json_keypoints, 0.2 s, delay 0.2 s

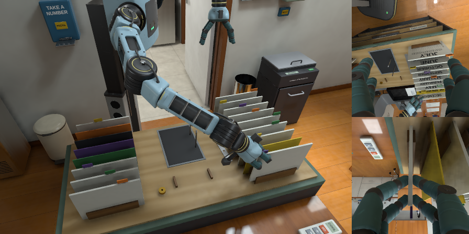R 605 -524 159, 64 29 -71, -42 91 -1, 0, tips 19 -7 130, 19 8 131, -19 7 131, -19 -8 130. L 419 -71 372, 5 -22 -97, 97 23 0, 112, tips 19 66 131, 19 -66 131, -19 -66 131, -19 66 131. Base. Camera 412 -1061 768, -14 75 -65, 99 17 -2
{"right": {"points": [527.9, -558.3, 243.8, 609.2, -532.8, 158.7, 600.8, -514.6, 158.5], "thumb": [18.6, -7.1, 129.9], "index": [18.6, 7.8, 130.9], "middle": [-18.6, 7.4, 130.5], "ring": [-18.6, -7.6, 130.5]}, "left": {"points": [413.1, -44.4, 488.7, 483.3, -56.4, 371.8, 355.1, -86.4, 372.1], "thumb": [18.6, 66.1, 131.0], "index": [18.6, -66.1, 131.0], "middle": [-18.6, -66.1, 131.0], "ring": [-18.6, 66.1, 131.0]}, "base": [0.0, 0.0, 0.000]}

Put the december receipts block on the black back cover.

{"right": {"points": [527.4, -558.8, 341.1, 608.9, -533.0, 256.3, 600.5, -514.9, 256.1], "thumb": [18.6, 21.8, 109.9], "index": [18.6, -34.9, 92.8], "middle": [-18.6, -34.1, 93.3], "ring": [-18.6, 34.0, 94.2]}, "left": {"points": [412.3, -44.2, 489.0, 482.6, -56.1, 372.1, 354.3, -86.2, 372.3]}, "base": [0.1, 0.0, 0.000]}
